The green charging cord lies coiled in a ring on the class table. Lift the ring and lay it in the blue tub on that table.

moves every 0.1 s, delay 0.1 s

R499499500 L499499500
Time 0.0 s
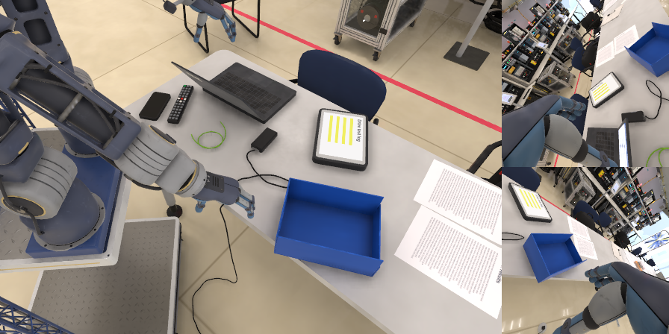C552 R489641337500600500600500508081t513490603i518589604m503590605r489590602e400545345 L476622461500600500400500492080t513510603i518411604m503411605r489410602e390545417

Rm500499500
Ri498500500m500484499r500491501
Ri496500500m500463488r500464495
Ri496500500m501452468r502446473
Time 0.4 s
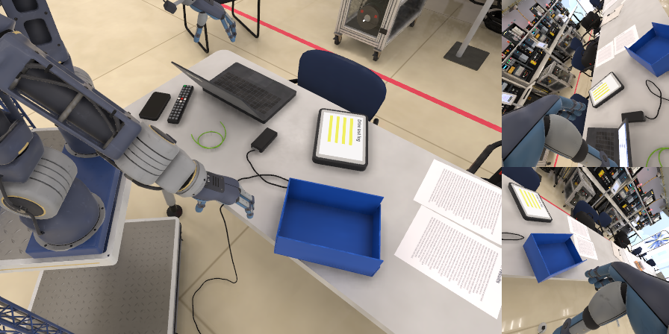C552 R489641337500600500600500508079t513490603i516589604m503573604r489578603e400545345 L476622461500600500400500492080t513510603i518411604m503411605r489410602e390545417

Ri497500500m502463463r502455456
Rm502482471r502478459
Rm501495487r501496477
Rm500498494
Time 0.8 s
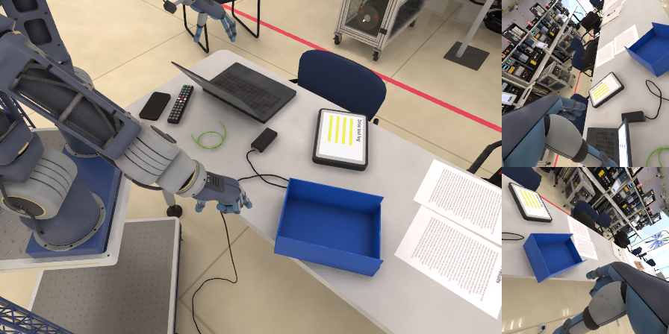C552 R489640337500600500600500508061t513490603i513589604m505537568r491534560e400545345 L476622461500600500400500492080t513510603i518411604m503411605r489410602e390545417

Rt500501500i500499500m500500496r500500497
R498501503t500511501i500489501
R498504509500499500500t500512501i500487501
R498509520500496499500t500515501i500485501
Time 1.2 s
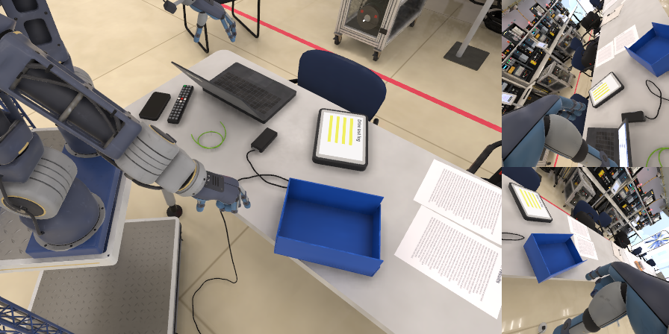C552 R488642339500600500600500509048t513498604i513580605m505537563r491534556e400545346 L476622461500600500400500492080t513510603i518411604m503411605r489410602e390545417

R498515532500491499500t500513500i500487500
R497519539500487500500t500513500i500487500
R496520541500484500500t500513500i500488500
R494521542501482500500t500511500i500488500
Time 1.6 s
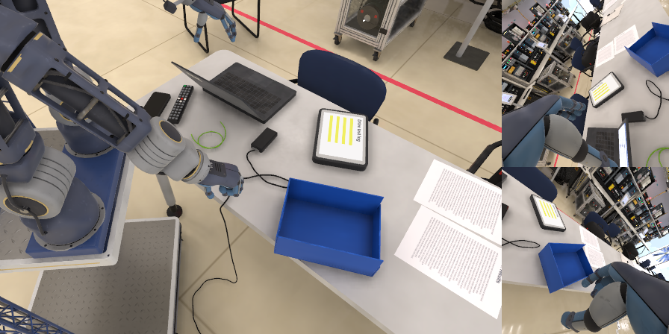C552 R488648353500600500597500523028t513511605i513566605m505537563r491534555e404545347 L476622461500600500400500492080t513510603i518411604m503411605r489410602e390545417

R494521543501481499500t500509500i500493500
R493522544500481499500t500508500i499495500
R492522544500481499500t500503500i499497500
R492522543501481499500t500503500
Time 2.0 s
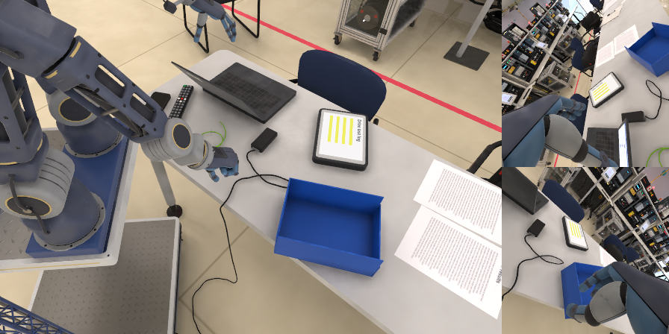C552 R485659372500600500587500550013t513522605i513557605m505537563r491534555e414547349 L476622461500600500400500492080t513510603i518411604m503411605r489410602e390545417

R492523543501481500500t500508498i501491498m500500499r500500499
R491523543500481500500t500501500i500498500m499500500r501500500
R490523542500481499500i500501500m499500500r501500500
R489524542501481499500t500498501m500500501r500500501
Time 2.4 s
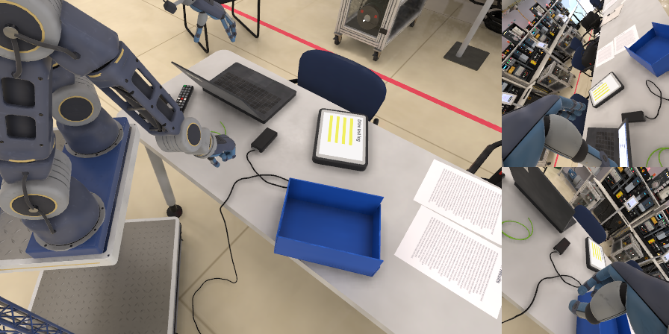C552 R481670393501600501566499575007t513525604i513553605m505537562r492534555e429553359 L476622461500600500400500492080t513510603i518411604m503411605r489410602e390545417

R489524542501482500500t500499500i500502500
R488525542501482500500
R488525541501481499500
R488526540500481499500
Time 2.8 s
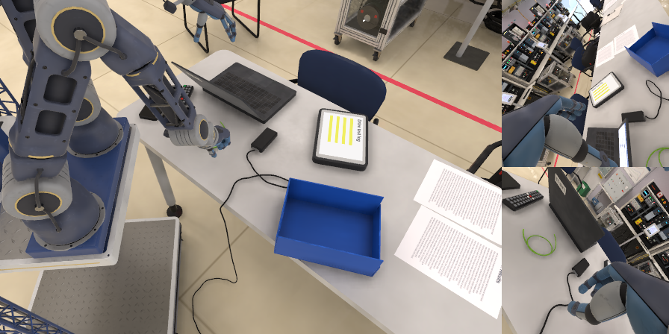C552 R476682412501600502542498591009t513524604i513554605m505537563r492534556e440561371 L476622461500600500400500492080t513510603i518411604m503411605r489410602e390545417

R488526540500481500500
R488527539501481500500e518526530
R488528538501482500500e516528529
R487530538500483500500e516531527
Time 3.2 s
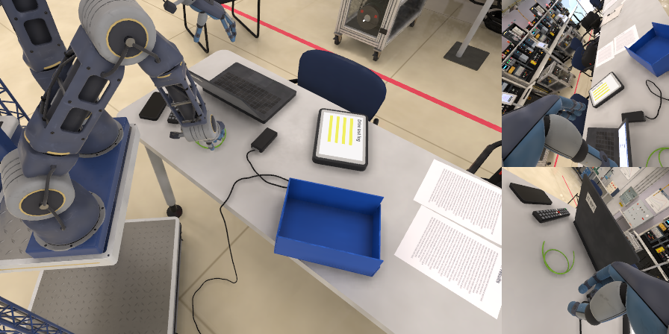C552 R472693427500600502518498598009t513524604i513554605m505537563r492534556e446569380 L476622461500600500400500492080t513510603i518411604m503411605r489410602e390544417

R487533537500484499500e516533527
R489535533501489499500e509534533
R490536528501495500500e496534542
R493531520e487529541
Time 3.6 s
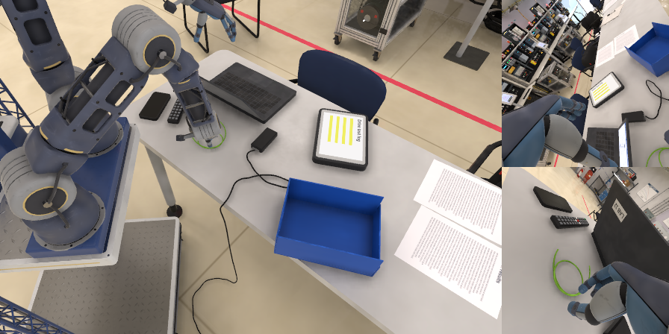C552 R467708443500600503498497600009t513524604i513554605m505537563r492534556e452584393 L476622462500600500400500492080t513510603i518411604m503411605r489410602e390544417

R496521510e487521530
R499511504e492512517
R500504501
hold
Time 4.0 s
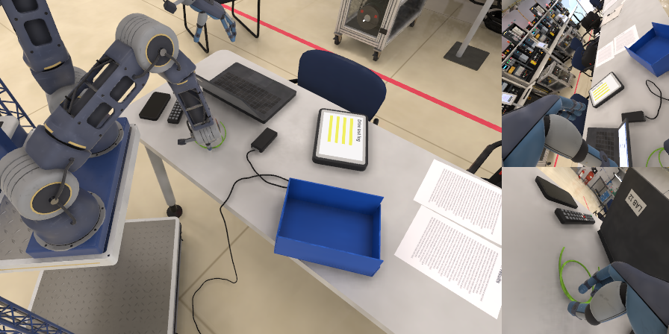C552 R465716447500600503497497600009t513524604i513554605m505537563r492534556e447593407 L476622462500600500400500492080t513510603i518411604m503411605r489410602e390545417

hold
R499499499
R499500500
R498502501
R498504502
R498504503
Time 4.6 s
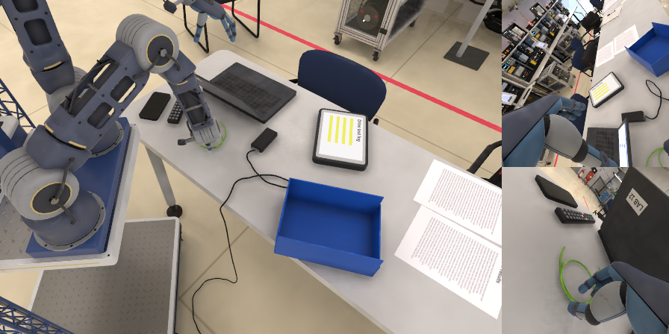C552 R465717448500600503498497600009t513524604i513554605m505537563r492534556e447594408 L476622462500600500400500492080t513510603i518411604m503411605r489410602e390545417

R498504503
R498504502499500500500
R498504502e496505507
R498504501e494506509
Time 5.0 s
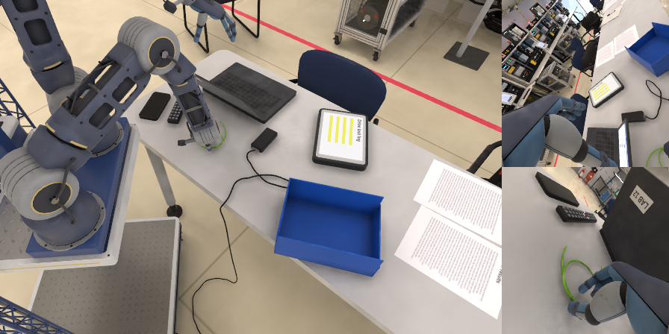C552 R465719449500600502498498600009t513524604i513554605m505537563r492534556e447596409 L476622462500600500400500492080t513510603i518411604m503411605r489410602e390545417

R499504500e495506508
R499504500e497506506
R499505500
R499499499
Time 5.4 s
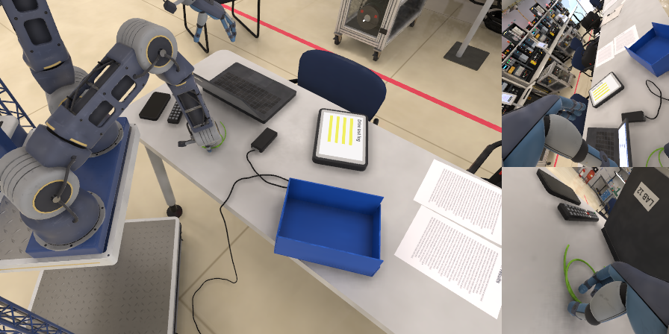C552 R464721449500600502498498600009t513524604i513554605m505537563r492534556e445598412 L476622462500600500400500492080t513510603i518411604m503411605r489410602e390544417

hold
hold
hold
hold
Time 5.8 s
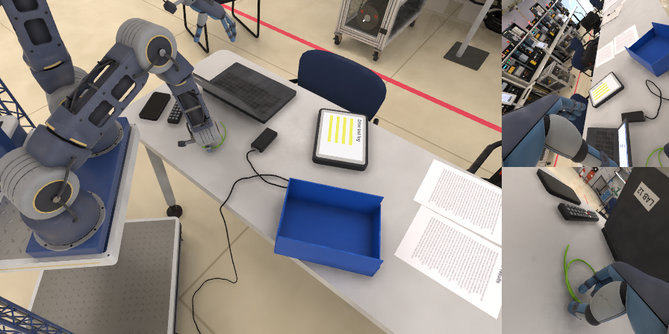C552 R464721449500600502497498600009t513524604i513554605m505537563r492534556e445598412 L476622462500600500400500492080t513510603i518411604m503411605r489410602e390544417

hold
Rt500504500i500497500
Ri500496500
Rt500504500
Rt500504500i501496500
Rt500504500i501496500
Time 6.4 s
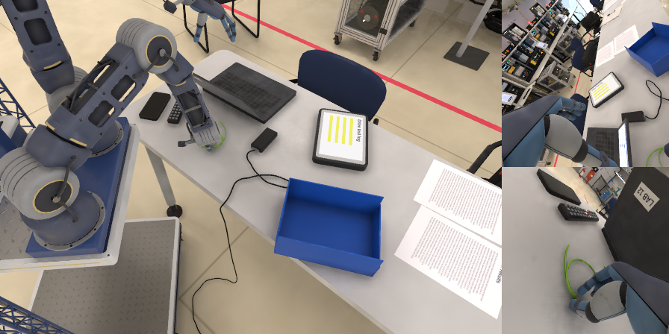C552 R464721449500600502497498600004t513528604i513551605m505537563r492534556e445598412 L476622462500600500400500492080t513510603i518411604m503411605r489410602e390544417

Ri500496500
Rt500503499i500497499m500500499r500500499
Rt500507498i501493498m500500497r500500498
Rt501511496i502490496r500500497
Rm500500497
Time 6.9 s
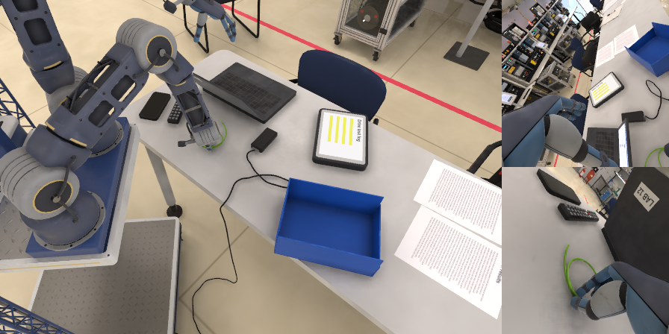C552 R464721449500600502497498600000t513532604i514546605m505537561r492534555e445598412 L476622462500600500400500492080t513510603i518411604m503411605r489410602e390544417

Rm500500497r500500498
Rr500500498
Rm500500497r500500498
Rr500500498
Rm500500497r500500498
Rr500500498
R499498499m500500498r500501498
Rm500500498r500501498
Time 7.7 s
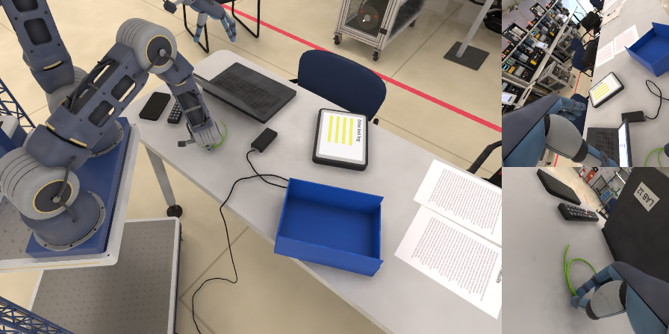C552 R464721449500600502497498600000t514532604i514546605m505537555r492534550e445598412 L476622462500600500400500492080t513510603i518411604m503411605r489410602e390544417

hold
Rm500501498r500501499
Rr500501499
R499497500
R499493500r500501499
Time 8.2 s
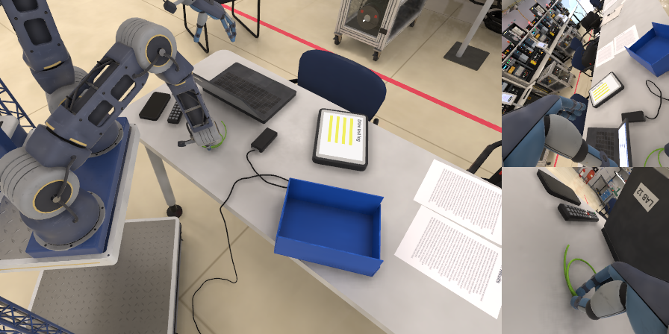C552 R464721449500600502498498600000t514532604i514546605m505538553r492536547e445598412 L476622462500600500400500492080t513510603i518411604m503411605r489410602e390544417

R499485500
R500474499
R500464498
R501456497
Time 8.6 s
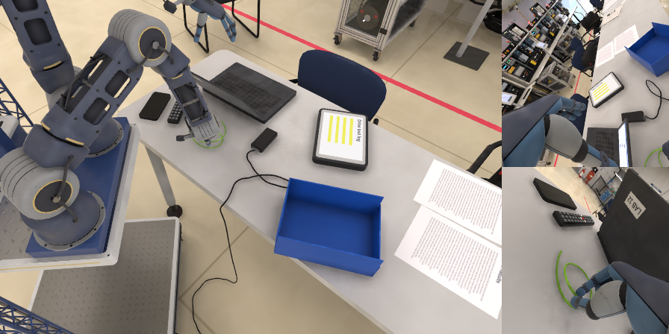C552 R464713449500600502497498600000t514532604i514546605m505538553r492536547e443592410 L476622462500600500400500492080t513510603i518411604m503411605r489410602e390544417

R503451496
R504449495
R505450494
R507450493499502501500
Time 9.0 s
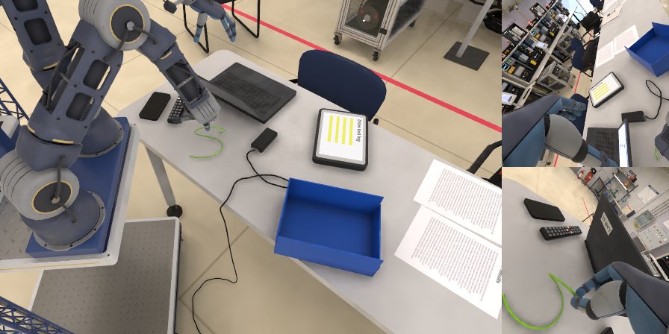C552 R466691447500600502498498600000t514532604i514546605m505538553r492536547e438576400 L476622462500600500400500492080t513510603i518411604m503411605r489410602e390544417

R509451490498504501500
R511452489497505501500
R513453488497507501500
R515453486497507501500
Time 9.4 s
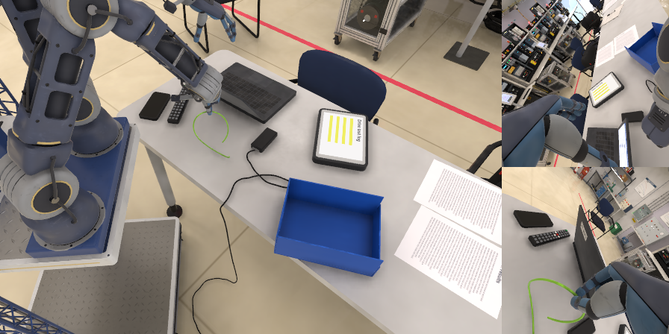C552 R471670443499600499504501600000t514532604i514546605m505538553r492536547e430563389 L476622462500600500400500492080t513510603i518411604m503411605r489410602e390544417

R517455483497507502500
R519458481497507502500
R521462480497507501500
R520466481497506501500e492494493
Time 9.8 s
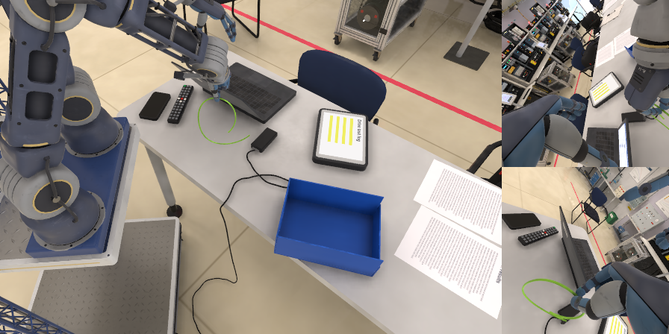C552 R479651435497600495515505599000t513532604i514546605m505538553r492536547e423556381 L476622461500600500400500492080t513510603i518411604m503411605r489410602e390544417

R517473484497504501500
R511483489498502500500
R506491493
R502496497500501500500
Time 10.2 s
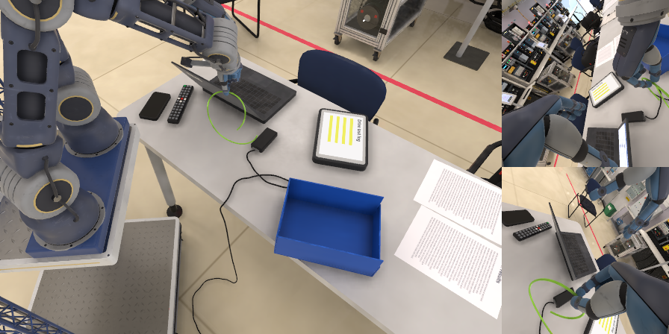C552 R486641429496600492520509598000t513532604i514546605m505538553r492536547e421554378 L476622461500600500400500492080t513510603i518411604m503411605r489410602e390544417

hold
hold
R499499499
R502499496
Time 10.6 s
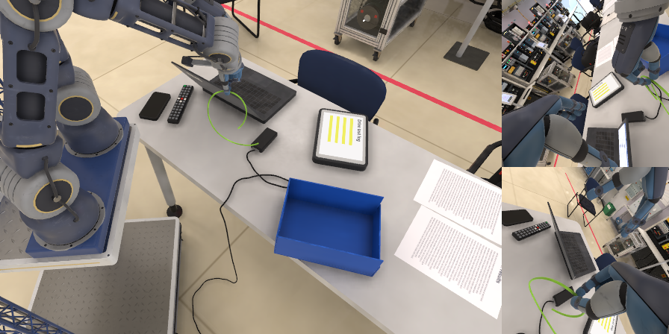C552 R486641429495600492521509597000t513532604i514546605m505538553r492536547e421554378 L476622461500600500400500492080t513510603i518411604m503411605r489410602e390544417

R507498492
R516497484499502500500
R523497476498505501500
R530497469497508502500
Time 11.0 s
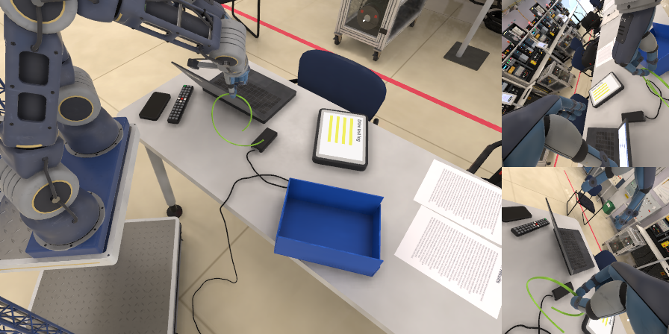C552 R492640424495599491523510597000t513532604i514546605m505538553r492536547e423554377 L476622461500600500400500492080t513510603i518411604m503411605r489410602e390544417

R536496465496509502500
R538495462495510501500
R538496461495510501500e522512504
R539496461495510502500
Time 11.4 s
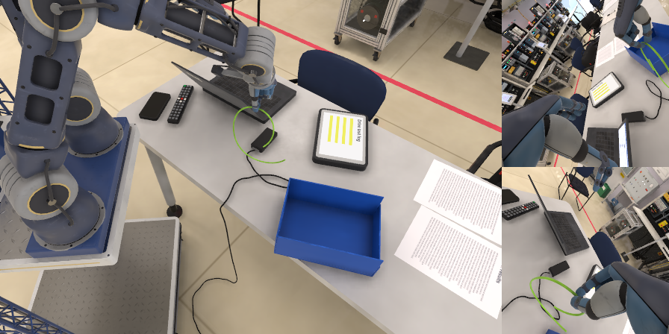C552 R510639406490598485538518591000t513532604i514546605m505538553r492536547e433559378 L476622461500600500400500492080t513510603i518411604m503411605r489410602e390544417

R539496462496510502500
R538495462496511501500
R538496462495510501500
R538499461495510502500
